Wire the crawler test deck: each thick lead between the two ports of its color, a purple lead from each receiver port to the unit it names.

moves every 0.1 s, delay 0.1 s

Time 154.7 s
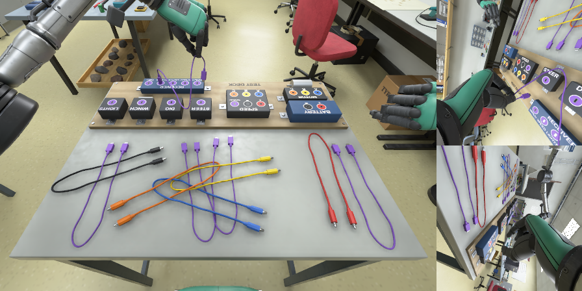C551 R581569332478557579404500473012t515527624i515566625m507543574r490540566l479539560e624542220 L481562379511591541403499526000t516459625i518450625m507455562r490457556l478459551e421541297 E500540

L499505496
L499510492
L498515489
L498516488
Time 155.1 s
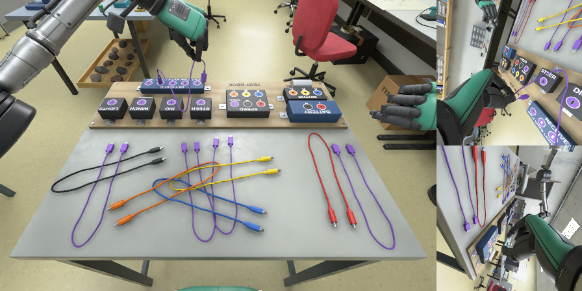C551 R581569332478557579404500473012t515527624i515566625m507543574r490540566l479539560e624542220 L481565377510591541403499526000t516459625i518450625m507455562r490457556l478459551e419543296 E500540

L499516486
L499513483
L499508481e482508491
L499503479
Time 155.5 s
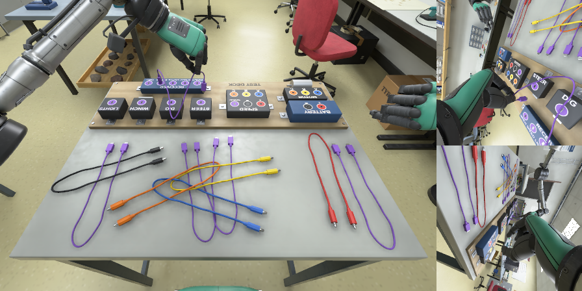C551 R581569332478557579404500473012t515527624i515566625m507543574r490540566l479539560e624542220 L480570371511591541403499526000t516459625i518450625m507455562r490457556l478459551e414549293 E500540

L499501478
L500500478
L500501478
L500503479
